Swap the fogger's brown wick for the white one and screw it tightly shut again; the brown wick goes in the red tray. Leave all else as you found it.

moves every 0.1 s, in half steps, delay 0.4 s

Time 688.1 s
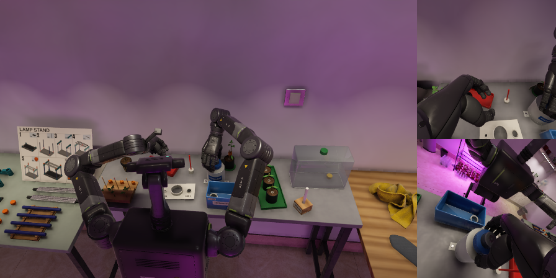C541 R496741487501600500441501420064t515507624i521586626m504586626r488586622l473588609e542685440 L440718483549587512524500403031t515476624i523430626m506430625r490460566l479461560e354714459

hold
hold
hold
R501498498500496500500t500504500i500497500m500496500r500496500l500496500
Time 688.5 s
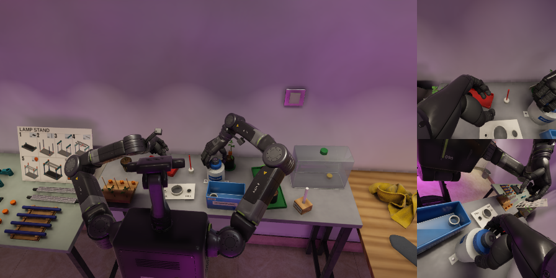C541 R496741487500600500404500471064t515507624i521586626m504586626r488586622l473588609e555685431 L441718483549587512524500403031t515476624i523430626m506430625r490460566l479461560e354714459

R501498498500492500500t500505500i500496500m500495500r500495500l500495500
R501498498500490500500t500505500i500495500m500495500
R501498498502482501500t500505500i500495500m500495500r500495500l500496500
R501498498500448500500t500504500i500499500m500495500r500496500l500496500
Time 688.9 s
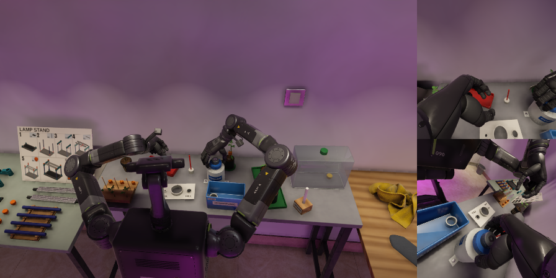C541 R496741487500600500404500472064t515507624i521586626m504586626r488586622l473588609e555685431 L440718484549587512524500403031t515476624i523430626m506430625r490460566l479461560e354714459

R501496498500410500500t500504500i500501500m500499500
R498496499500386500500t500508499i500495499m500497499r500496500l500497500
R499494497501384498500t502526495i499485498m501492498e414514558
R499494496501392498500t503540487i499476495m501487496
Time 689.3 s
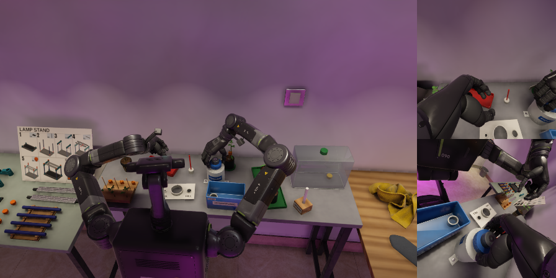C541 R496741487500600501408500462053t515513624i521582626m504581626r488580622l473582609e552687434 L440718483549587512524500403031t515476624i523430626m506430625r490460566l479461560e354714459

R499494496501400498500t503542486i499475495m501486496e420482525
R499494496500400500500t503539487m500485496r500498500l500498500e406446503
R500494494501392498500t502534490i499479496m500487497l500497500e403430489
R502494494501386498500t502528493i499482498m501489498e430446483
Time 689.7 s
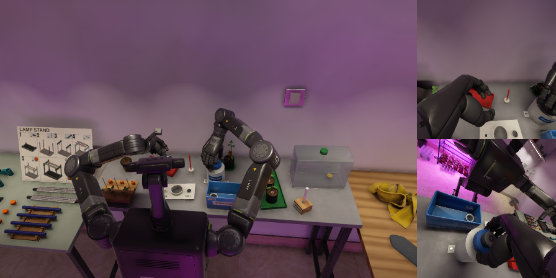C541 R496740488500600501459501409050t516516624i521581625m504580626r488576622l473578609e537691446 L441719484549587512524500403031t515476624i523430626m506430625r490460566l479461560e354714459

R502494494501382498500t500520496i500487499m501492499
R503494497501382498500t499514498i500490499m501494499
R503494497501382498500t499511498i500492499m500495499e509468473
R503494497501382498500t499508499i500494499m500496499
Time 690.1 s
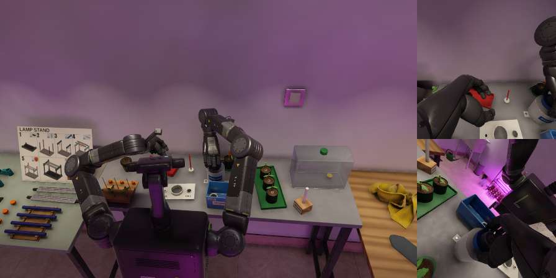C541 R496740488499600501530501405049t516516624i521581625m503579625r488574622l473576609e521680445 L440718484549587512524500403031t515476624i523430626m506430625r490460566l479461560e354713459

R503494497500384500500t500508499
R503494497500382500500t500513499i499492500m501495499e557476462
R503494497500382500500t501521497i499489499m501493499
R501494496502382501500t501526495i499487498m501492498
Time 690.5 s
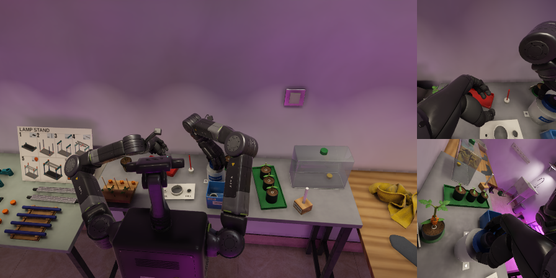C541 R496740488500600500594500466051t515514624i521580625m504579626r488573622l473575609e522674440 L440718483549587512524500403031t515476624i523430626m506430625r490460566l479461560e354714459

R503496499502384501500t501525495e595508455
R503494499500384500500t501522495i500488498m500493498
R503494499500382500500t500520497i500489499
R503496499500384500500t500519497e606554452
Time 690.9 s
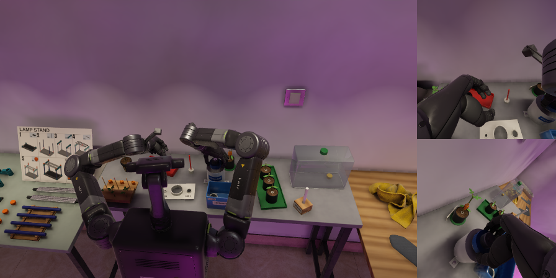C541 R496740487500600500593500537050t515514625i521580626m504579626r488573622l473575609e536671432 L440718483549586512524500403031t515476624i523430626m506430625r490460566l479461560e354714459

R503496499502386501500t500518497i499489499
R501496498502392501500t500517497i499490499m500494499
R503498499499396502500
R502498501499406502500t500516498
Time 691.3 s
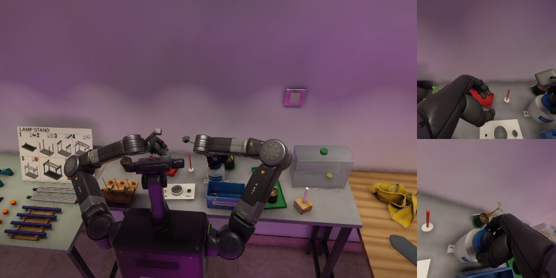C541 R496740487500600500536500593050t516515624i521580625m504579626r488573622l473575609e557678423 L440718483549587512524500403031t515476624i523430626m506430625r490460566l479461560e354714459

R502500501499440502500t501517498
Rt501518497i500489499m501493499
R499498497499496502500
hold
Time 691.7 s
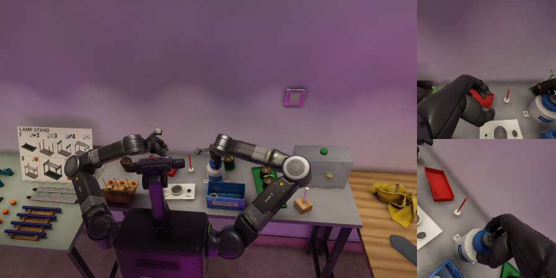C541 R496739487501600500456500590050t515515624i521580625m504579626r488573622l473575609e570691418 L441718483549587512524500403031t515476624i523430626m506430625r490460566l479461560e354714459

hold
hold
R501500498500498500500t500511498i499493499m500496499
R499498497500496500500t500503500i500498500m500499500
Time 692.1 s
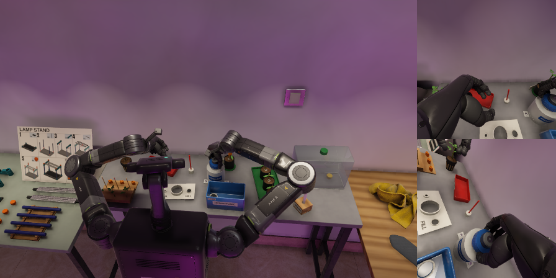C541 R496739487500600501447499584050t515515624i522580626m504579626r488573622l473575609e571694418 L441718483549587512524500403031t515476624i523430626m506430625r490460566l479461560e354714459

R499490497t500499500i500501500m500501500r500501500l500501500
R499480497500498500500t500499500i500502500m500502500r500502500l500502500
R499474497501498498500t500499500i500502500m500502500r500503500l500503500
R499476497501496498500t500498500i500503500m500503500r500503500l500503500
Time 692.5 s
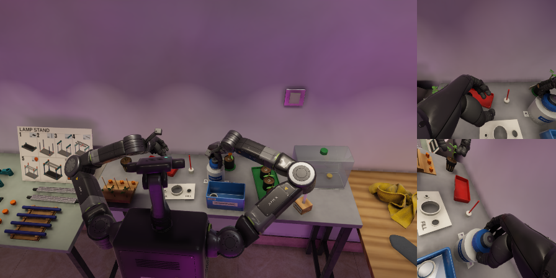C541 R496740487500600500446499584050t515515624i522581625m504579626r488573622l473575609e571694418 L441718484549587512524500403031t515476624i523430626m506430625r490460566l479461560e354714459

R501484498500498500500t500497500r500503500l500503500
Ri500501500r500505500l500505500
Ri499499500r500507500l500505500
Ri499498500r500505500l500505500
